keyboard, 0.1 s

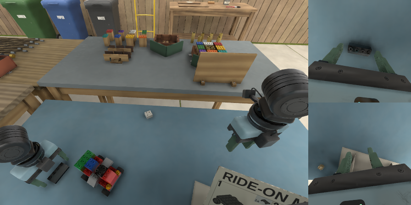R 252 376 187, 0 100 0, 98 0 17, 45. L -366 527 165, 1 100 0, 38 0 92, 86. Base. Head -7 46. Camera 1297, 0 72 70, 100 0 0

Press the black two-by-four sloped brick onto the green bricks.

L> f4
